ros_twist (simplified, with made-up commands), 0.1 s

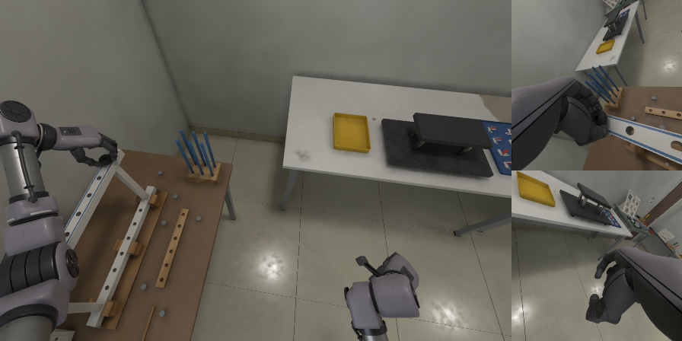R 262 -379 205, 0 0 -100, 42 -91 0, 17, tips 15 24 109, 23 69 110, 5 44 74, -11 40 66, -27 37 60. L 637 397 361, 1 0 -100, -51 86 -1, 27, tips 16 -25 124, 22 -68 125, 5 -68 125, -12 -43 55, -28 -40 51. Base. Head -6 60. Camera 226 -7 923, 50 -6 -87, -11 -99 0

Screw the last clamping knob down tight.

right_twist: {linear: {x: 0.000, y: 0.000, z: 0.000}, angular: {x: 0.00, y: 0.00, z: 0.00}}
right_gripper: {position: 0.017}
right_thumb: {thumb_x: 0.000, thumb_y: 0.000, thumb_z: 0.000}
right_index: {index_x: 0.000, index_y: 0.000, index_z: 0.000}
right_middle: {middle_x: 0.000, middle_y: 0.000, middle_z: 0.000}
right_ring: {ring_x: 0.000, ring_y: 0.000, ring_z: 0.000}
right_little: {little_x: 0.000, little_y: 0.000, little_z: 0.000}
left_twist: {linear: {x: 0.000, y: 0.000, z: 0.000}, angular: {x: 0.00, y: 0.00, z: 0.00}}
left_gripper: {position: 0.028}
left_thumb: {thumb_x: 0.000, thumb_y: 0.000, thumb_z: 0.000}
left_index: {index_x: 0.001, index_y: -0.010, index_z: 0.001}
left_middle: {middle_x: 0.000, middle_y: 0.000, middle_z: 0.000}
left_ring: {ring_x: 0.000, ring_y: 0.000, ring_z: 0.000}
left_little: {little_x: 0.000, little_y: 0.000, little_z: 0.000}
cmd_vel: {linear: {x: 0.000, y: 0.000}, angular: {z: 0.00}}
head: {pan: 0.00, tilt: 0.00}
